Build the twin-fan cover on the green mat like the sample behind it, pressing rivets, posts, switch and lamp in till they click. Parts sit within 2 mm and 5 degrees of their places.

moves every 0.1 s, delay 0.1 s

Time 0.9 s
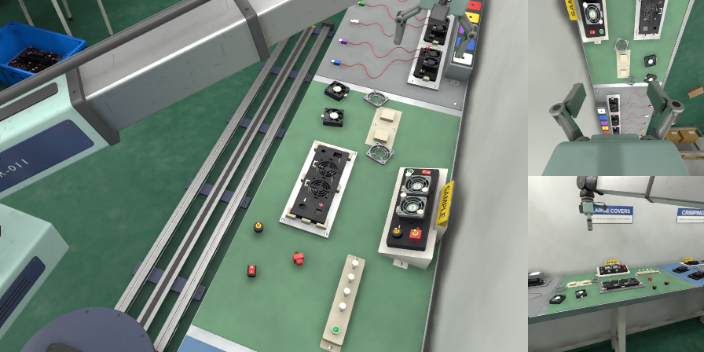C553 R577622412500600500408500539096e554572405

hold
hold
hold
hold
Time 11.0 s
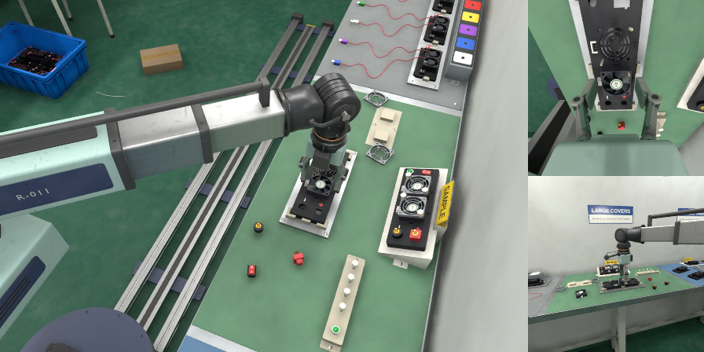C553 R533686389500600501593500462062e509629380

R513491560500494500500
R516496570500493500500
R517500577500492500500
R518501579500492500500
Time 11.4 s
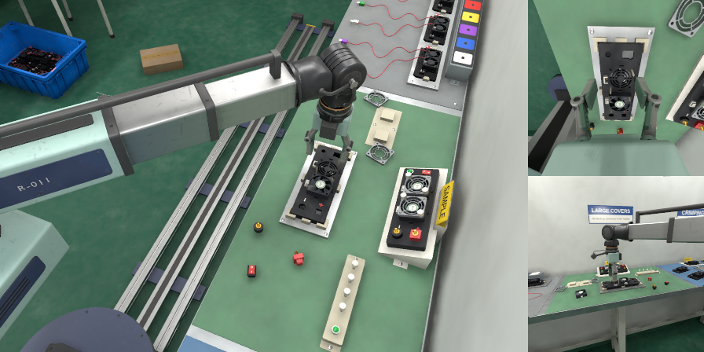C553 R537683404500600501594500467062e514626394

R517502578500493500500
R516503574500493500500
R515507567500494500500
R513511558500494500500
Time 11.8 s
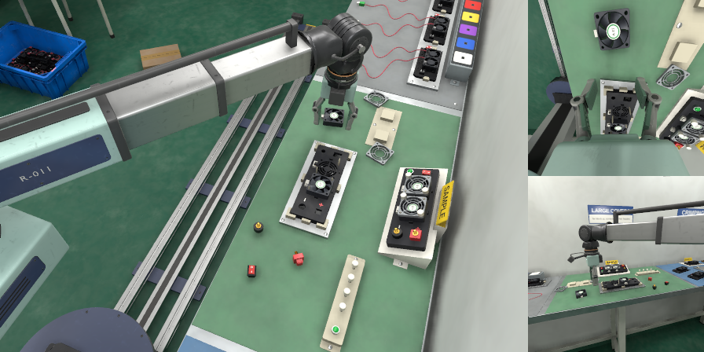C553 R544684431500600500597500476062e521627416

R509516543
R506518527500497500500
R503514514
hold
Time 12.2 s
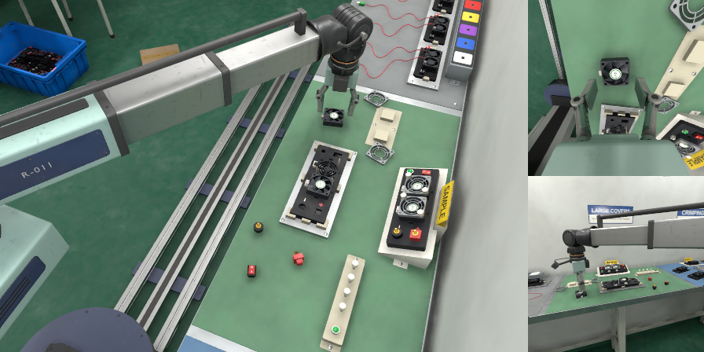C553 R547689444500600499598500481062e526630431

R500503502
hold
hold
hold
R500507500
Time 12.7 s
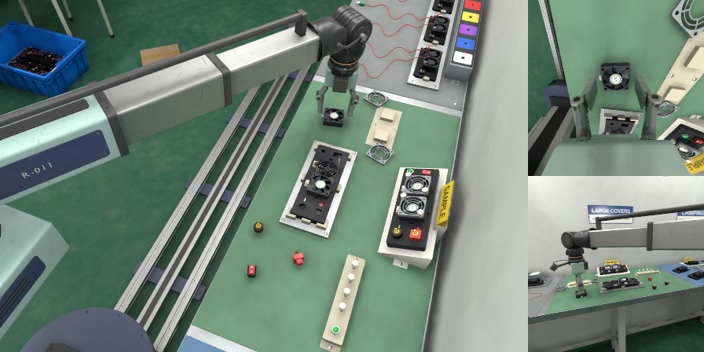C553 R547690445500600500598500481062e526632432

R500513501501500500500
R500514501
hold
R500504500
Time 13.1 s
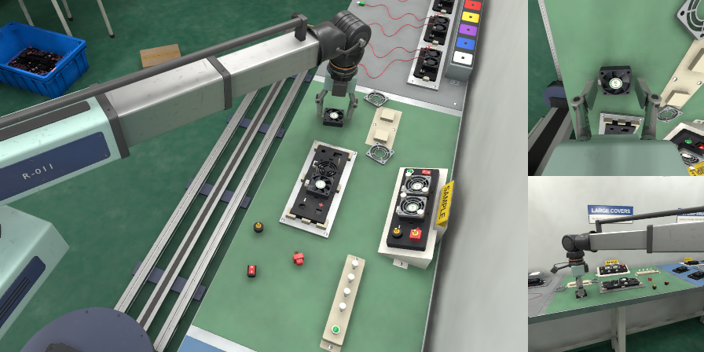C553 R547693446500600500598500481062e526635432

hold
R500501500500500499478
hold
R500500500
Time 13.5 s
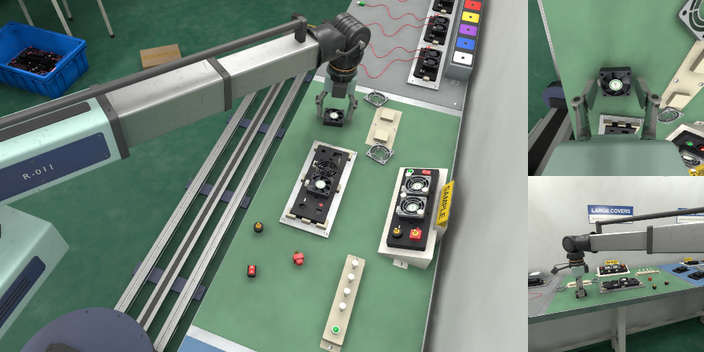C553 R547694446500600501598500481062e526636432

R500500500500500500500
hold
hold
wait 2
R500491499
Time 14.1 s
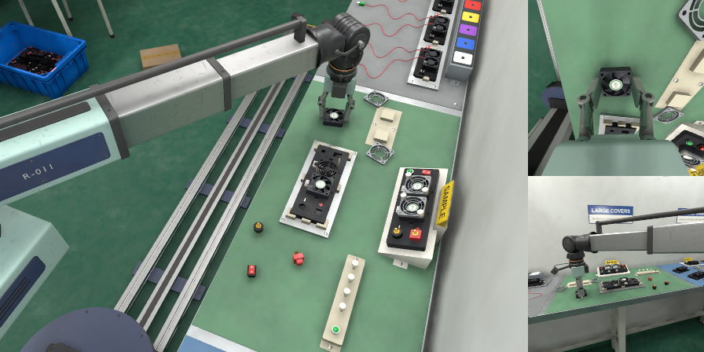C553 R547694446500600500598500481049e526636432

R499482495
R497471483500502500500
R494466469500504500500
R492470451500507500500
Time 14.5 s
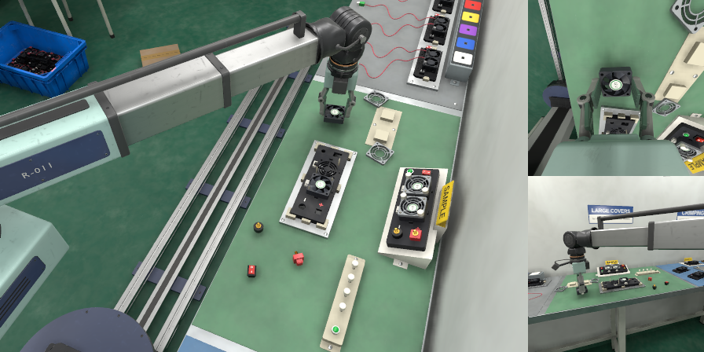C553 R547688443500600500598500480049e525632431

R489476438500508500500
R487485428500509500500
R487490425500510500500
R488494429500510500500
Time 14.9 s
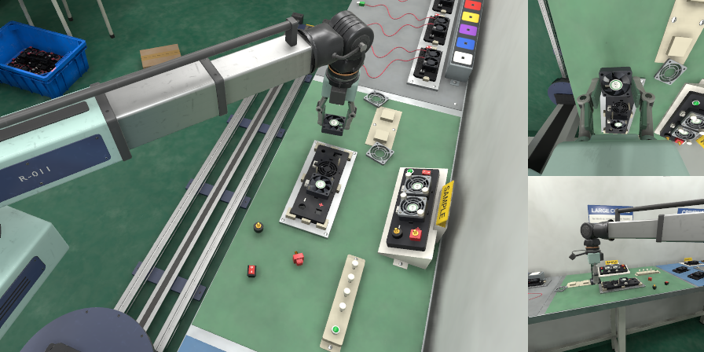C553 R543681424500600501596500472049e521624415

R489497437500508500500
R491501451500506500500
R493504465499504500500
R496505479499503500500
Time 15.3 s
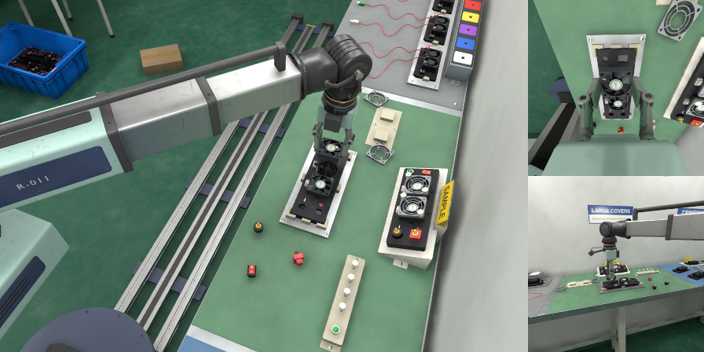C553 R539680405501600502593500463049e516623396

hold
hold
hold
hold
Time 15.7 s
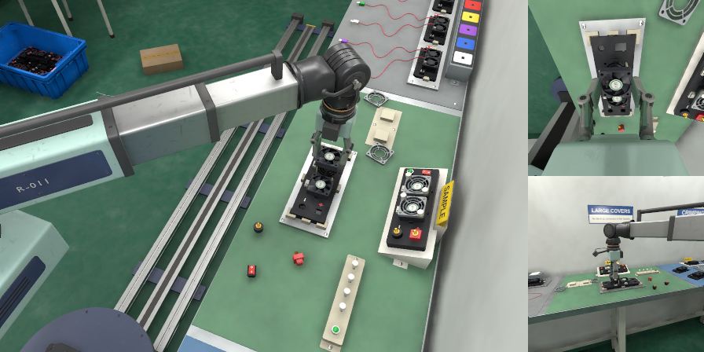C553 R538681401501600501592500462049e515624391

R500502500
R500504500
R500507500
R500509500
R500510500
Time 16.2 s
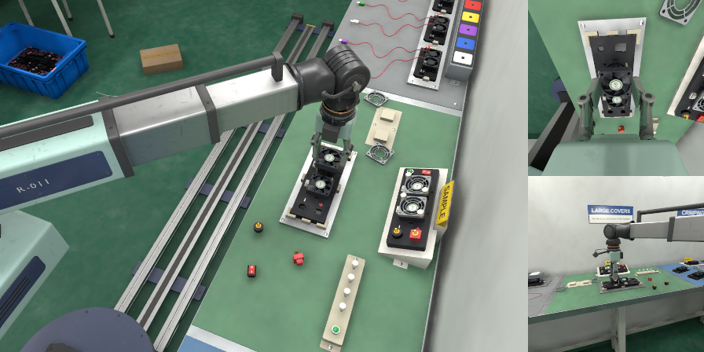C553 R538682401501600501592500461049e515625391

R500510500
R500511500
R500514500
R500515500
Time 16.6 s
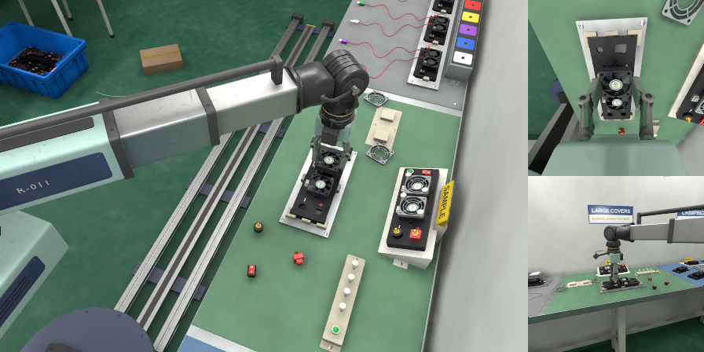C553 R538684401501600501592499461049e515627391

R500516500
R500516500
R500516500
hold
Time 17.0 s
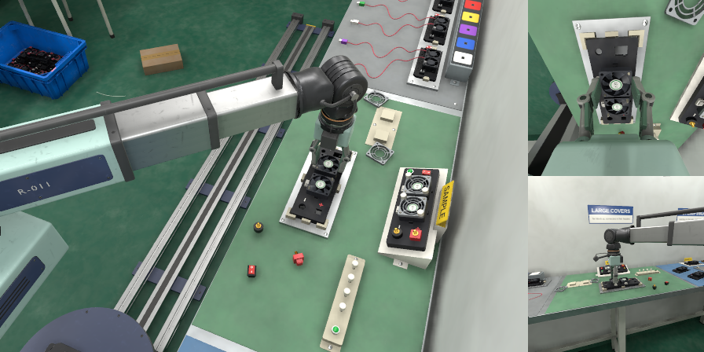C553 R538688401501600501592500461049e515630391

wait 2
R500504500
R500501500500500500513
R500500500
hold
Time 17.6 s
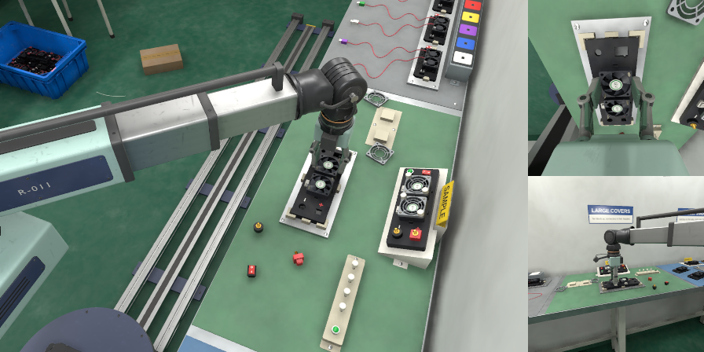C553 R538688401501600501592500461050e515631391

hold
hold
hold
R503494505500498500500
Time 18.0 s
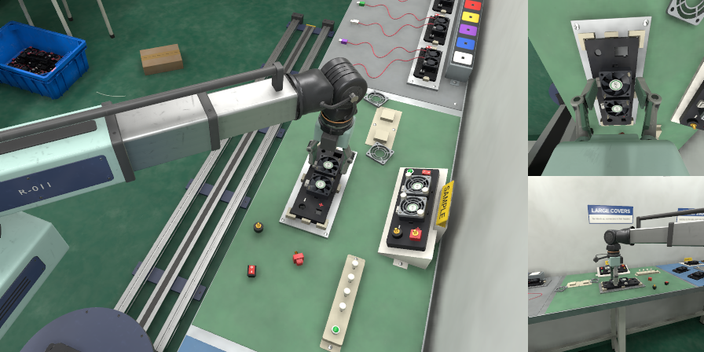C553 R538688401501600501592499461062e514631391

R507489511500494500500
R515488525499487500500
R524491540499479500500
R532495554499472501500
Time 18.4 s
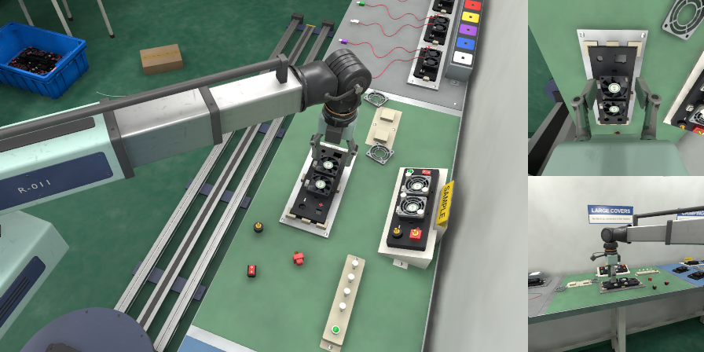C553 R541685405501600500595499469062e516629394

R538498563499467501500
R541500568498464501500
R542500570498463501500
R542501571498463501500
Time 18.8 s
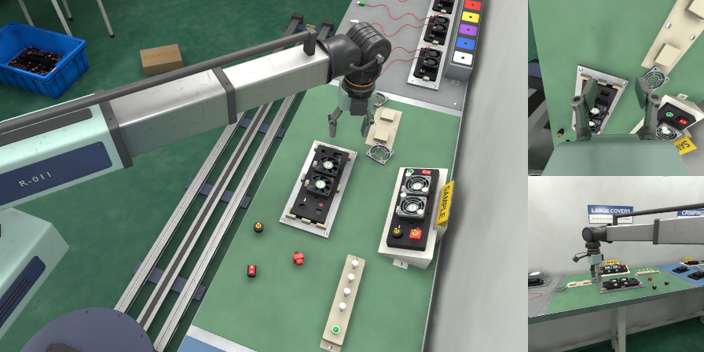C553 R553685424500600499600500504062e529628411

R542501571499463502500
R541502569499464502500
R539503564499466502500
R534506558499469502500
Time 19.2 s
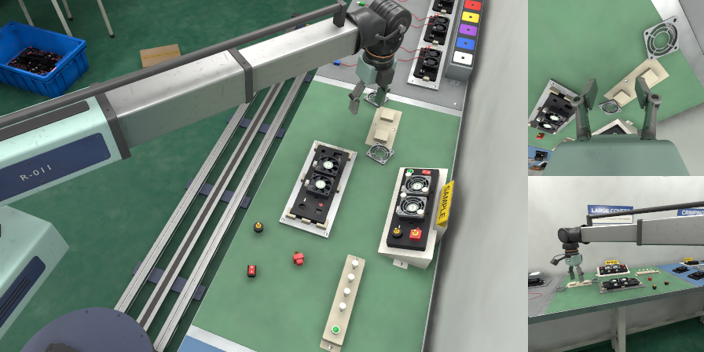C553 R566685444499600497592502539062e544628433

R530510550500474501500
R522515537500480501500
R514517524500487501500
R507514512
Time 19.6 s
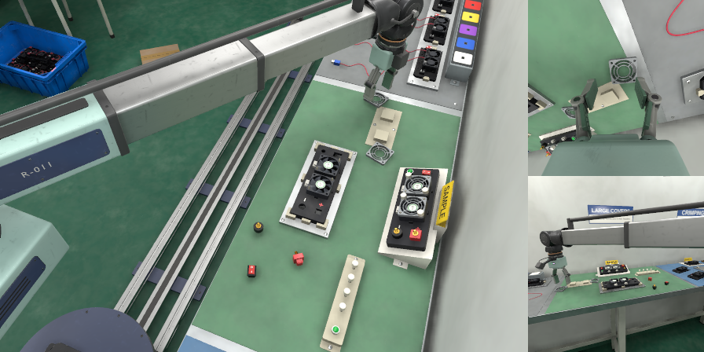C553 R576688460498600495576505565062e556630449

hold
R501504502
hold
hold
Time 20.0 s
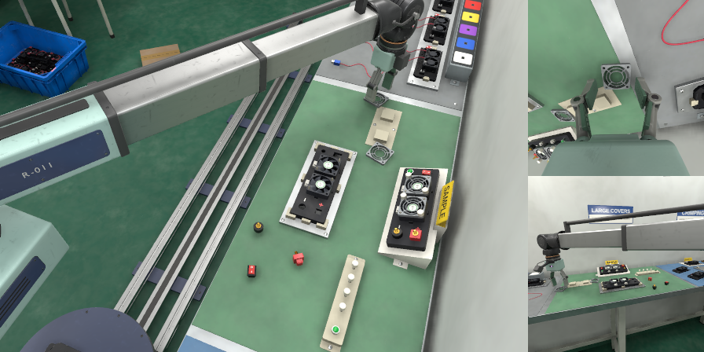C553 R578691463498600495572505569062e558633453

hold
R500507500
R499513500
R499514501
R500510501
